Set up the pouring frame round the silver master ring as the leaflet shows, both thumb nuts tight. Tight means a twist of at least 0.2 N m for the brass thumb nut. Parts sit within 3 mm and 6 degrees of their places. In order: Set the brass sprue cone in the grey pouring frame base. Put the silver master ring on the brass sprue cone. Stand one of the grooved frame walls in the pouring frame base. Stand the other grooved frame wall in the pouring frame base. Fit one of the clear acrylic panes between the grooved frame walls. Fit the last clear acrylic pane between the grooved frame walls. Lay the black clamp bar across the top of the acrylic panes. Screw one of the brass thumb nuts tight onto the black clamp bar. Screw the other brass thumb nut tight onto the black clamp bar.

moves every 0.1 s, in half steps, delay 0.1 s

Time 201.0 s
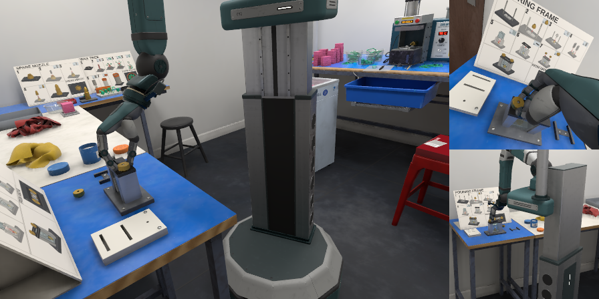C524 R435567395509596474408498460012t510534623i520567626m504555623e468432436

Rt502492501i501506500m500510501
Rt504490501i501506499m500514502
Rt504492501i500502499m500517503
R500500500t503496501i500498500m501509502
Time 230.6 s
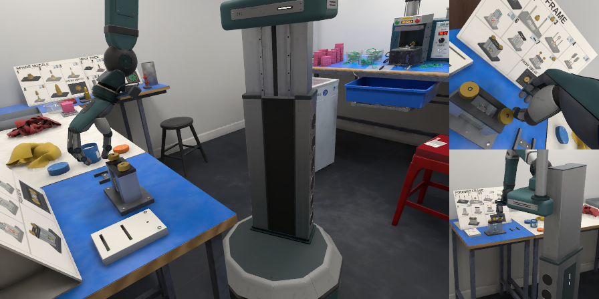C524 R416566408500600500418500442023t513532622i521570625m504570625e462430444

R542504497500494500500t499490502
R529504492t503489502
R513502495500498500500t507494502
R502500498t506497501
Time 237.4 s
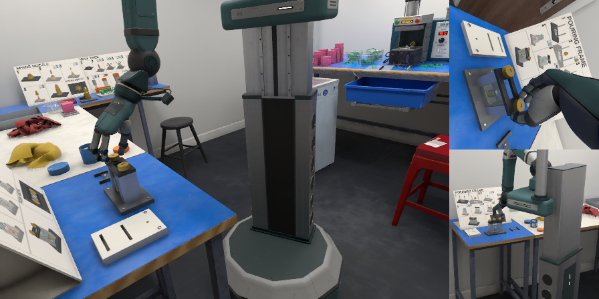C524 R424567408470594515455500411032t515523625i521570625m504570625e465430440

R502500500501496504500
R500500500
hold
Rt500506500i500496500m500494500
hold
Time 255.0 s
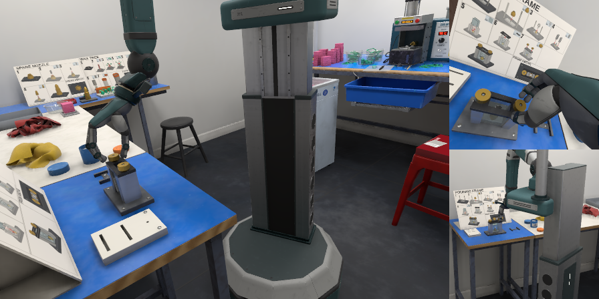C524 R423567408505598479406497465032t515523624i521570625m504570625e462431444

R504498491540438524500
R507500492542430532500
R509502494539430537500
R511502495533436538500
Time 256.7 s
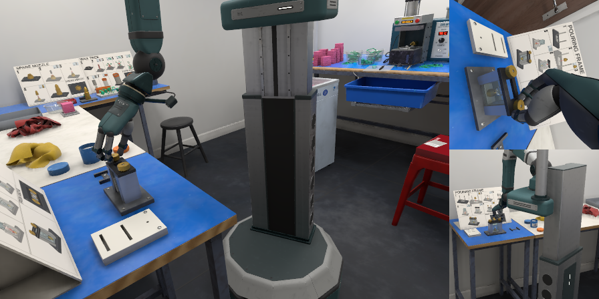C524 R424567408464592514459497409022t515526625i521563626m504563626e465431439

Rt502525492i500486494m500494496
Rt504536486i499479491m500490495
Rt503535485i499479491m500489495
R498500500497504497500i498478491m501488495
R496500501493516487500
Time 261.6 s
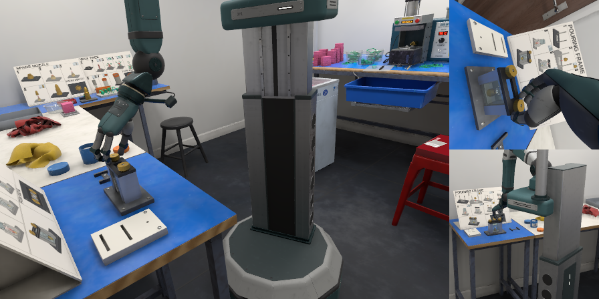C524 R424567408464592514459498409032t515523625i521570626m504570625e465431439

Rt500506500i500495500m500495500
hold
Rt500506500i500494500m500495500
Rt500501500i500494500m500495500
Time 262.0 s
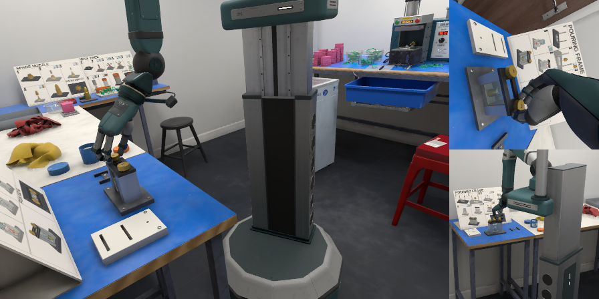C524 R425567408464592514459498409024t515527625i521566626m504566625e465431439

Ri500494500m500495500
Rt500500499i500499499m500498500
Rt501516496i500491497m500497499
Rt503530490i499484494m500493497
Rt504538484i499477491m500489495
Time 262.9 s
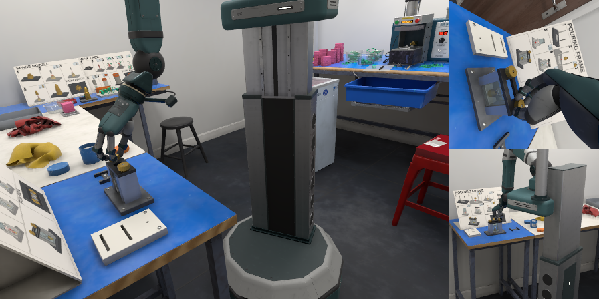C524 R425567408467594514456498410014t516531624i527557624m504563625e465431439

R490498500486530481500
R486498503486532481500m501485493
R483498506486532481500
R484498510484532483500i501481492m501487495
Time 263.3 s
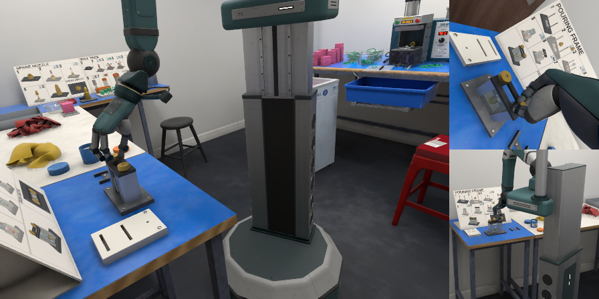C524 R426567407484598509438497421005t522540622i519556624m504563625e465430440

R487498515484532485500t496515492i501484492
R492498518482532485500t495515493i499484493m500489496
R493498516482532485500t494516492
R494498518482532485500m500487495
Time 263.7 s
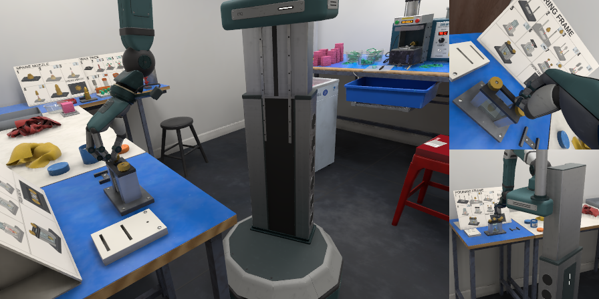C524 R424567406496600500422496437000t526550618i525552623m504560625e464430441

R497500515483530487500t492518491i493483492m501487495
R501500512481530488500
R501500512479530488500i493482491
R501502516479532488500t494518490i497479489m500486494
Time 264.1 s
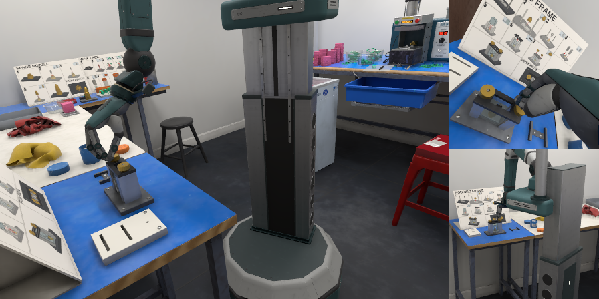C524 R423566407503599486411496455000t526551619i521554625m505559625e463430443

R504504518479530490500
R505504515484524491500
hold
R506504511498504498500
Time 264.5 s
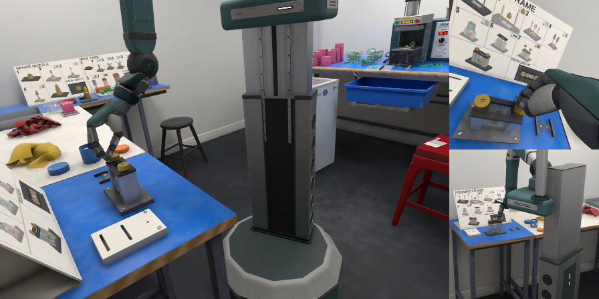C524 R423566407505596473404497472000t526551619i522555625m503557625e462431444

Ri497477489
hold
hold
R508498507t496513493i498480490m501490495
R508492507t493497501i499493496m501500498
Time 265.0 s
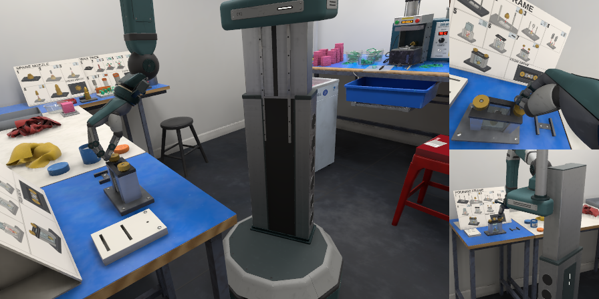C524 R422566407504596472404496473000t527552619i521556625m503557625e462431444

R508486507t490478505i500509499m500510500
R507482505t489472506i500514500m500513500
R503486503i500513501m501512501
R500492500m501506501
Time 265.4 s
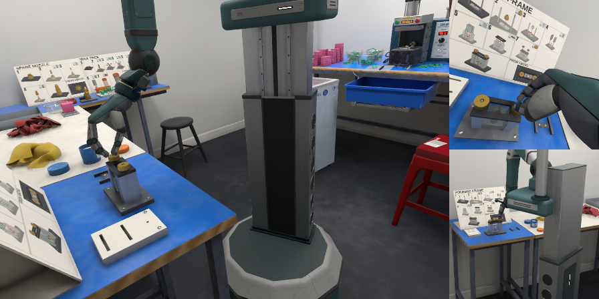C524 R424564408505596472404497473015t519535623i522563625m503565625e462429444

hold
R500498500
R498498500t499499500
hold
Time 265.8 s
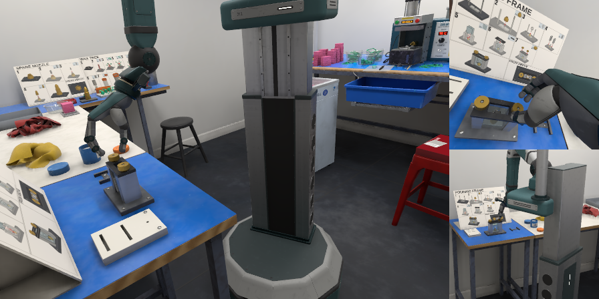C524 R424563408505596472404497473033t516523625i521570625m504571626e463428445

R500500498502498500500
R502500498511486502500
R501498494522472507500
R502498491534452515500
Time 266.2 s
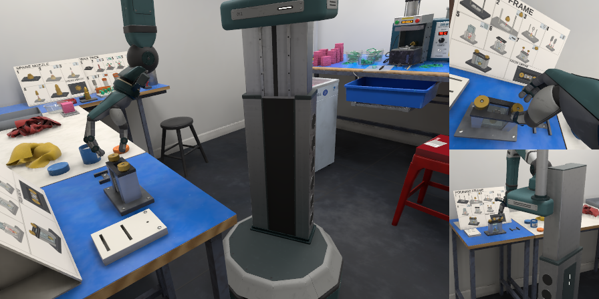C524 R424563408505597478406497467033t515523625i521570625m504571626e463427444

R504500491542438524500
R507502492541430530500
R509504494538432535500
R509508496530438536500
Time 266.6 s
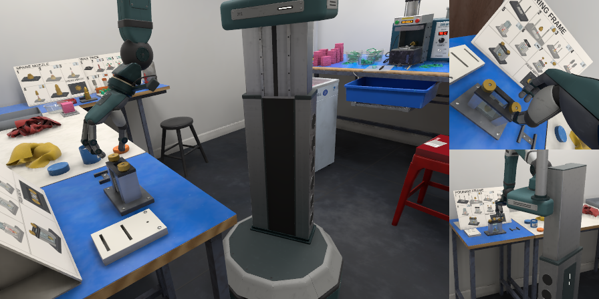C524 R424563408494600502425497434033t515523625i521570625m504571626e465426443

R508512498524450534500
R506516499516466525500
R504516499509480514500
R502514500
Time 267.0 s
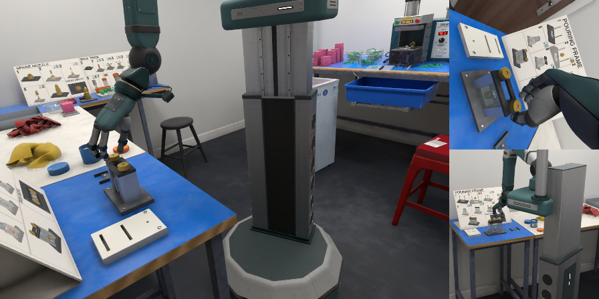C524 R424565408467593514456498410033t515523625i521570625m504571626e465429440

R502510500500498502500
hold
Ri500501500
hold
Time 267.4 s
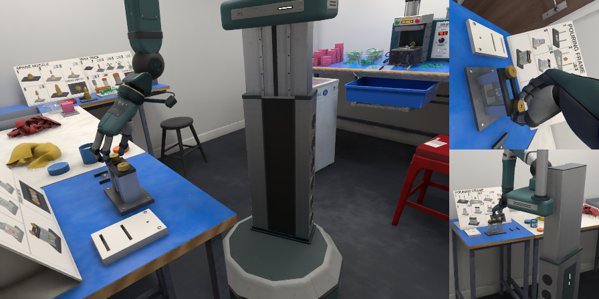C524 R424567408465593514458498409033t515523625i521570625m504571626e465431439

hold
Rt500506500i500495500m500494500
hold
Rt500506500i500495500m500494500
Rt500501500i500495500m500494500
Ri500495500m500494500
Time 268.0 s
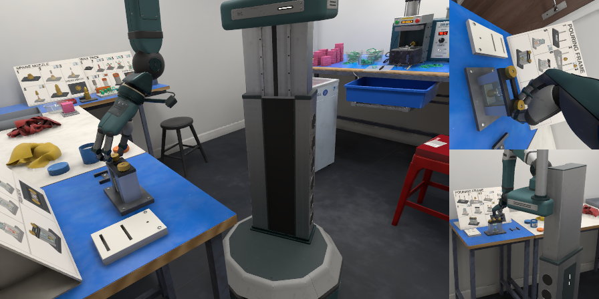C524 R424567408465593514458498409023t515526625i521565626m504564626e465431439

Ri500494500m500494500
Rt500503499i500499499m500499499
Rt501517495i500492497m500496497
Rt503530489i499484493m500491495
Rt503533487i499481492m500489495
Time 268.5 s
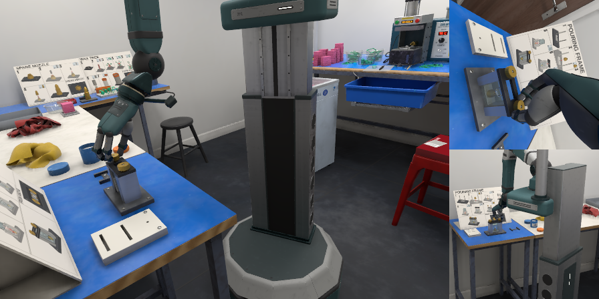C524 R424567408465593514458498409019t515528624i521562625m504562625e465431439

R496500501497506495500t502526491i499484494m500491496
R494498501493518485500
R492498502489526480500t502528490i499483494m501489496
R490498502487530478500t503532487i499481492m501488495
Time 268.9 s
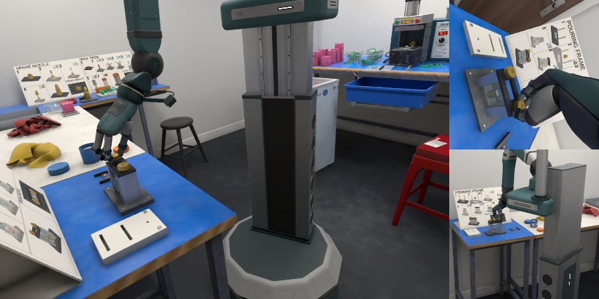C524 R424567408472595513451498413018t515529624i521561625m503562625e465430440

R493498504486532481500t504535485i499479491m501487495
R493498504484532481500
R493498504484532483500
R493498504484530485500
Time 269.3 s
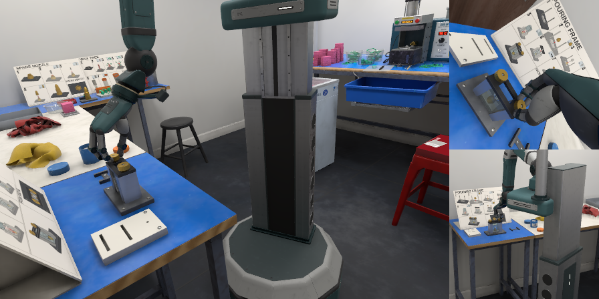C524 R424567408487599508435497424016t513529624i522560625m503561625e464429441

R493498504484530485500
R493498506482532485500t509535485m502487494
R493498506483532487500
R493500508481530488500t512535485m501487494
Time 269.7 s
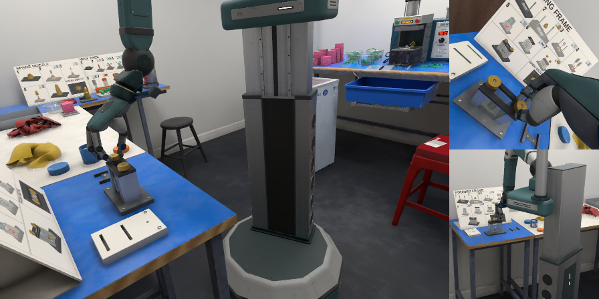C524 R424567408499600497419498442016t509529624i522559624m504561625e463429442

R495500507481532488500
R495500507479532488500t514535485
R496500509477532491500
R496500511477532491500t518535485
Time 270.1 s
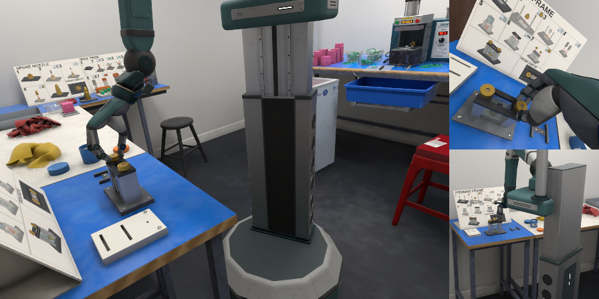C524 R424567408505599485409498458016t506530623i522558624m504562625e463430443

R498500509482524494500
R497500507489514496500
Rt519534485i497478490
hold
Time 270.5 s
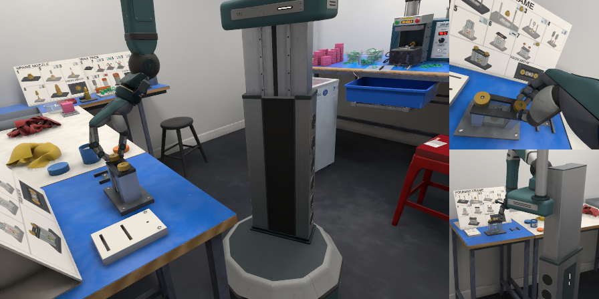C524 R423567408506596472404498474015t507531623i522561625m504561625e461431444

R498500500500500500500t521534484
Ri504477491
hold
R501500496t508533485m501492496 B500500500
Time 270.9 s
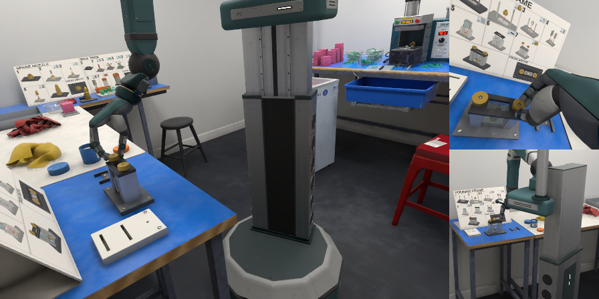C524 R423567409506596472404498474014t511531623i518563625m504557624e461431444

hold
hold
hold
Rt506519494i496486495m500497499
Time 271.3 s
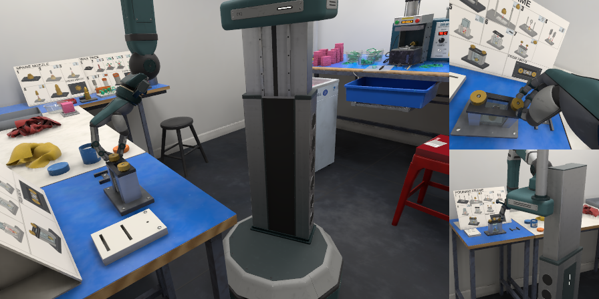C524 R423567410505596472403498475010t510533622i525563626m505554623e461431445

Rt501503500i499498500m500499500
Rt500498500i501502500m500502500
Rt501497500i502503500m500504500
Rt502493500i501507499m500510500
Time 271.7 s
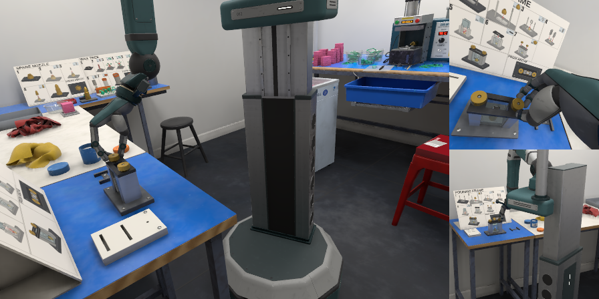C524 R423567410506596472403498475015t509531623i525565626m504556623e461431444

Rt505491501i498507499m500514501
Rt505494501i497504500m500516502
Ri497501500m500507502
R500500500502498500500t502500501i498499500m500501501
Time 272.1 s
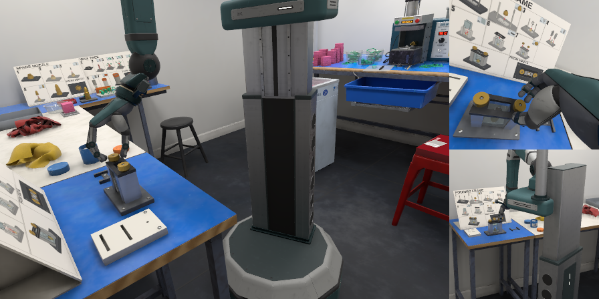C524 R423567409505596472403498474034t514523624i523571625m504571624e461431444

R502500498502496502500
R501498496507490503500
R501498494518476506500
R501498494529460512500
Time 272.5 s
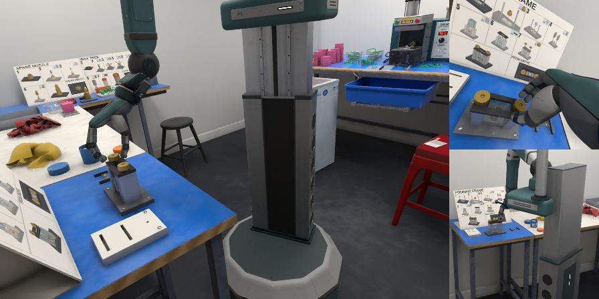C524 R423567408505597476405498469033t515523625i522570625m504571625e462431444

R503498493537444521500
R505500493541434528500
R508500492540430534500
R509502494537432537500
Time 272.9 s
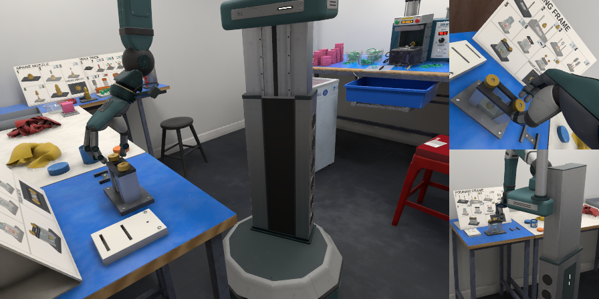C524 R423567408493600503426497433033t515523625i522570625m504571625e463429442

R509502496529440539500
R508502498521456532500
R506502499510476518500
hold
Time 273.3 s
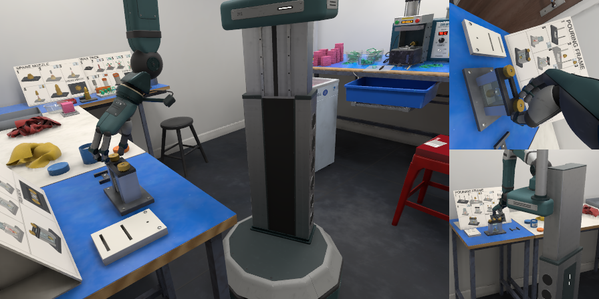C524 R424567408466593514457498410033t515523625i521570625m504571625e465430440

R500500500
hold
R500494500t500491500i499511500m500509500
R500480500t500486500i499517500m500514500
R503464503496502501500i500513500
